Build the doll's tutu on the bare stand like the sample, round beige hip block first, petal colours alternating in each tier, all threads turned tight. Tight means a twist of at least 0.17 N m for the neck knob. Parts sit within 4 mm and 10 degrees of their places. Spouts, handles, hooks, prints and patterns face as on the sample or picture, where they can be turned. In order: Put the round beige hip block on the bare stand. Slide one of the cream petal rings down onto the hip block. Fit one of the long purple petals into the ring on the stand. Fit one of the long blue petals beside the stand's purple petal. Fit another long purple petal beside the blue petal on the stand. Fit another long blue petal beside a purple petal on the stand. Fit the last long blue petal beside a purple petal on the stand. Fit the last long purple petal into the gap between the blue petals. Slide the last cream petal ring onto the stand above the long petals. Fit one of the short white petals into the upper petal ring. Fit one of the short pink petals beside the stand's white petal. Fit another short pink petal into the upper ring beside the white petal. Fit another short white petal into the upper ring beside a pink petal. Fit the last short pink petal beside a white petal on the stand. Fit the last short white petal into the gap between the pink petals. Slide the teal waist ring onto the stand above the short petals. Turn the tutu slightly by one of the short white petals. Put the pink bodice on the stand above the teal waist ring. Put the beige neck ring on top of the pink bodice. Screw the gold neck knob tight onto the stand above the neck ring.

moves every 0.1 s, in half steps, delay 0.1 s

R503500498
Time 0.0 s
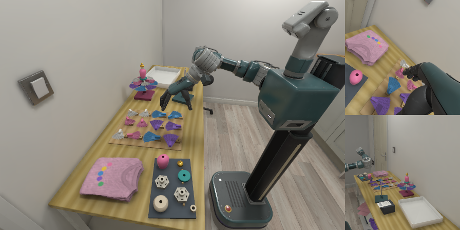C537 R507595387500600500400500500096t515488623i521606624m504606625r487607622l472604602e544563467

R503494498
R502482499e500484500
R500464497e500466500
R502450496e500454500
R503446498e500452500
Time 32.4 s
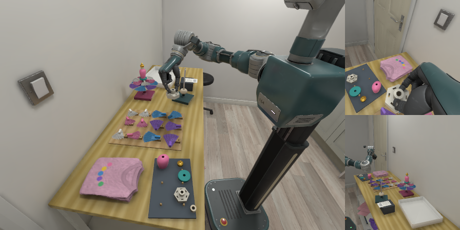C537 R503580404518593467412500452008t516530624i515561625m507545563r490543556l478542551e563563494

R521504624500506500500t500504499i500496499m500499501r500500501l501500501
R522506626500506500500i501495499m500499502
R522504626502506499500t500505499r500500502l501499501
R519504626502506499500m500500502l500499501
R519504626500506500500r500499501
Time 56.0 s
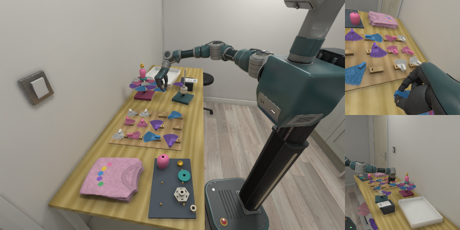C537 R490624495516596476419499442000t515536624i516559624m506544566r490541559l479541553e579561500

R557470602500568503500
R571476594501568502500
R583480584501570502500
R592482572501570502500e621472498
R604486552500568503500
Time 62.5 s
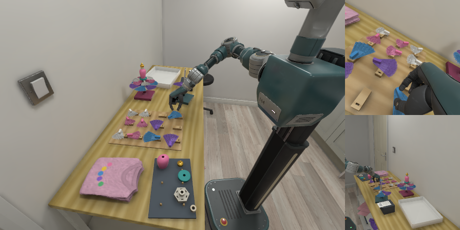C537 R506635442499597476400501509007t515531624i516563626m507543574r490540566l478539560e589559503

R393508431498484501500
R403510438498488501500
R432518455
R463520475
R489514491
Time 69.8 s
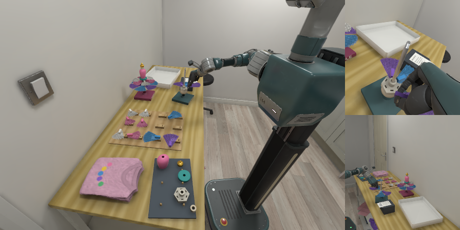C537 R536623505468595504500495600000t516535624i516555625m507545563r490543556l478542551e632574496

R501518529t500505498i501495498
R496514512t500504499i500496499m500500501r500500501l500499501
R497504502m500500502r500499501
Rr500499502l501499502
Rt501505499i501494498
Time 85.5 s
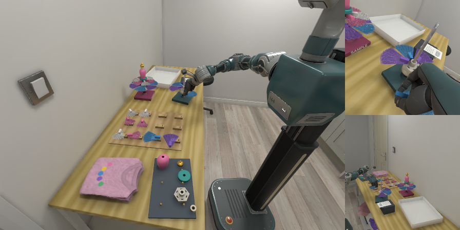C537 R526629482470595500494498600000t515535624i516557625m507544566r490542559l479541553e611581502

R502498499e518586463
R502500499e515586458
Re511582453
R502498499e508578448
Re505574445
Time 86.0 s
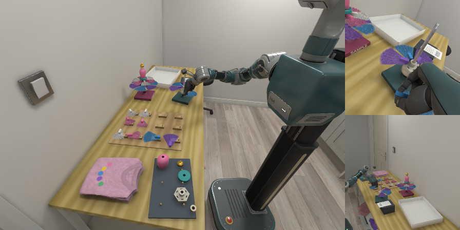C537 R526629482470596500494498600000t515535624i516557625m507544566r490542559l479541553e614603492

R502500499e503550459
Re503522483
hold
R503498498501500502500
hold
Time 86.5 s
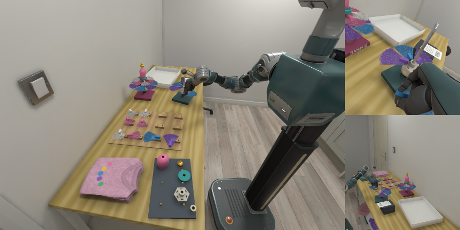C537 R525629482470596500494498600000t515535624i516557625m507544566r490542559l479541553e614614484

R502498499
R506494513
R517490532
R534480562
R546472590503502500500
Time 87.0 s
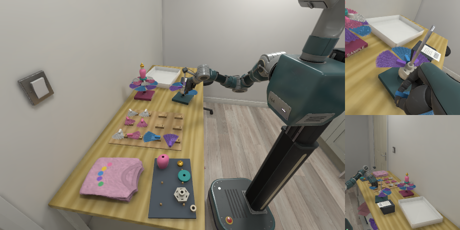C537 R528628487470595500494498600000t515535624i516557625m507544566r490542559l479541553e617613485

R550472607e566480507
R546478607t501506499i501493498e558484503
R526492579t501507498i502492497m500500499r500500499l500500499e536492499
R506508547t501509498i502491497m500501498r500501498l500500498e513498498
R495512518t501510497i502490496
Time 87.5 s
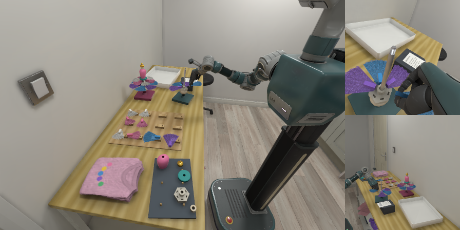C537 R537624511470595501494497600000t515535624i516557625m507544566r490542558l478541553e631609486

Rt500506498i500494498m500501498r500501498l500501499
Rt500504498i500495498m499500500r499500500
R500498497t500504499r500500501l501500501
R499498498501500502500m500499502
R496500498501498504500r500499501
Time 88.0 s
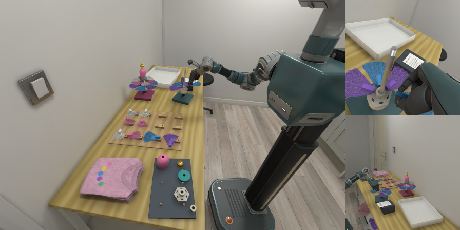C537 R536625513470595501495497600001t515535624i516557625m506545565r490543558l479541552e631609486

R495500496501494509500
R492500496500494510500
R492500496500494510500
R490500497501492512500
R492502496501492512500
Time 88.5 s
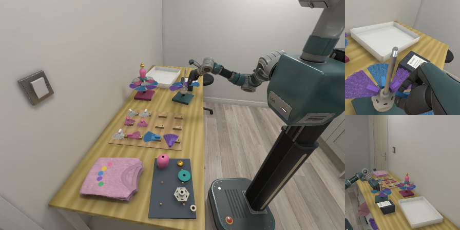C537 R534625512463593500490496599000t515535624i516557625m507544566r490542558l479541553e632611484

R495504496499494508500
R498504497
R500504497
R500506497
R500506497
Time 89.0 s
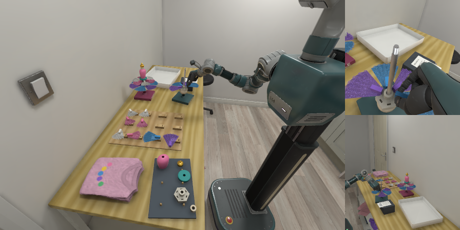C537 R532627512459591498487496599001t515535624i516557625m507544566r490542558l479541553e635613482

R499506498
R499504498
R499504498
R499504498
R500508497
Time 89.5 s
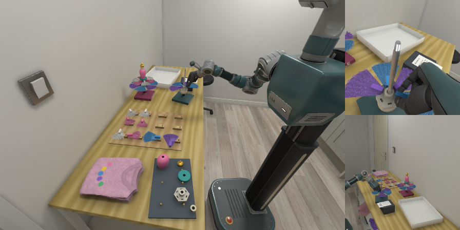C537 R532628512459591498487496599001t515535624i516557625m507544566r490542558l479541553e634613482

R503510498
R503512498
R502508499
hold
Rt501506498l500500501
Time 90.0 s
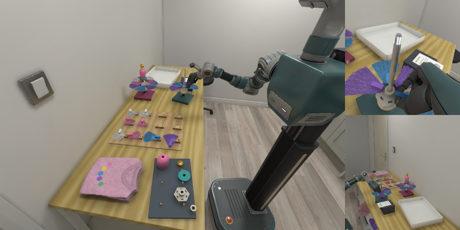C537 R532630512459591498487496599000t515535624i516557625m507544566r490542558l479541553e635614481

Rt501508498i501494498
Rt501509497i501492497m500500499r500501499l500500499
Rt501509497i502491497m500501498r500501498
R499500498500496500500t501511496i502489496
R500498503500482500500i502488496m500501498e516484509
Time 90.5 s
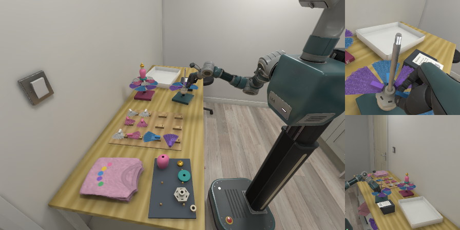C537 R532630512459591498487497599000t516536624i516557625m507545564r490543557l478541552e635614481

R499496508502470499500i501489496l500501499
R499496508503462500500t500509498i501490497r500501499
R499496508501462502500t500505498i501494498
R497496507501462502500t500504499i501495499m500499501r500500501l501499501
R496496508501462502500m500499502
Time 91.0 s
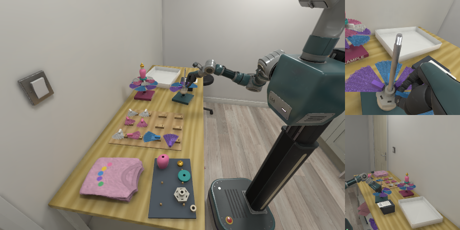C537 R532630514461591486459496591000t515536624i516557625m507545563r490543556l478542551e640609483

R494498509500462500500r500499502l501499502
R494498509500462500500e507464524
R493498507501462502500
R495498506501462502500
R493498505500462500500
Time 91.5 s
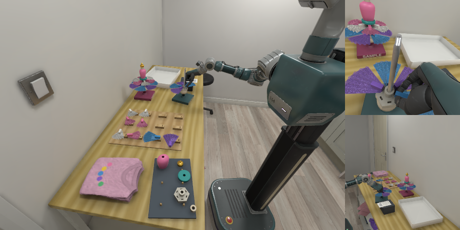C537 R530630516468591474431496572000t515535624i516557626m507544565r490542558l478541553e643601488

R492498506500462500500
R492498506501460502500
R491498504501460502500
R490498502500462500500
R490498502500462500500
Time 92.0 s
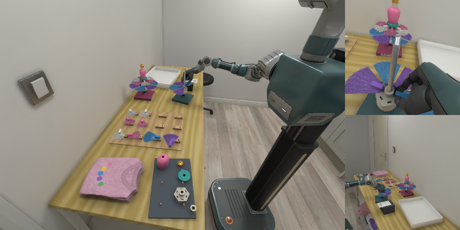C537 R528630517480591463409496541000t515535624i516557626m507544565r490542558l478541553e636595494

R491500501503462500500
R490500500503462500500
R489500498500462500500m500500501e452478519
R489498498500460500500e448474519
R489498498501460502500r500500501e447474518
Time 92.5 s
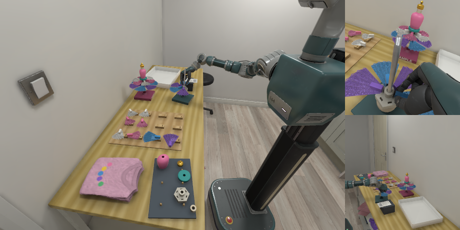C537 R526630517492591459401497511000t515535624i516557626m507544565r490542558l478541553e628592497

R489498498501462502500
R490500497500462500500
R491500494502462499500
R491498494503462500500
R491500494501462502500
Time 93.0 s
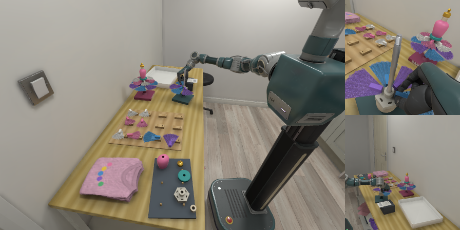C537 R523630517508591459404496473000t515535624i516557626m507544566r490542559l478541553e610585501

R491500494500462500500
R493500493500462500500t501506498
R491502491503462500500t501507498i501494498r500500499
R491502491501466502500t501508497i501492497m500500499l500500499
R494502492500478500500t500510497i501491496m500500498r500501498
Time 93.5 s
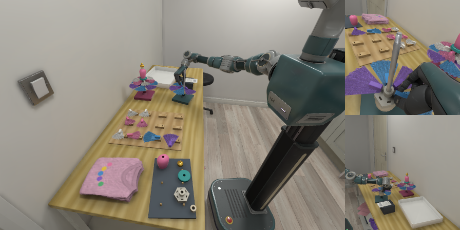C537 R522630517519591464416496446000t516535624i517557626m507544566r490542559l478541553e595584498

Rt500511496i501490496r500501498l500501498
Rt499513496i501490496m500500498
Ri502489496
R502498496500500500500t500512496
hold
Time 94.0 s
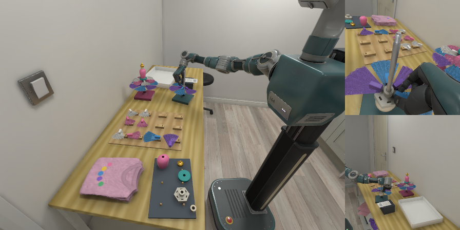C537 R521630517522591464420496440000t516536624i517557625m507545563r490543556l478542551e588584496

hold
hold
hold
R504498495500500500500
hold
hold
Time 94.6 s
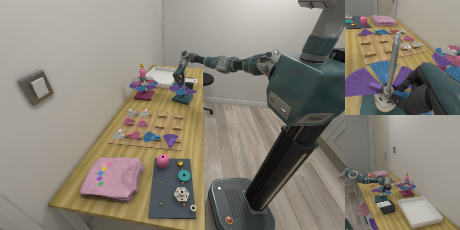C537 R521630517523591464420496440000t516536624i517557625m507545563r490543556l478542551e588584496

hold
Rt501507498i501492497
Rt500502500i500498500
Rt500499500i500501500
Rt500498500i500502500
Rt500498500i500502500
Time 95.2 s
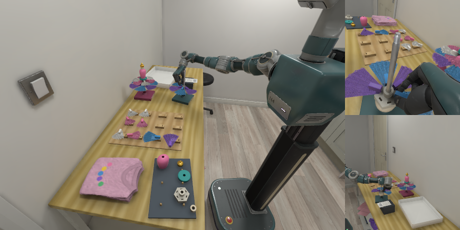C537 R521630517523591464420496440001t516535624i517558625m507545563r490543556l478542551e588584496

Rt500497500i500503500
Rt500497500
hold
Rt500498500
Rt500499500
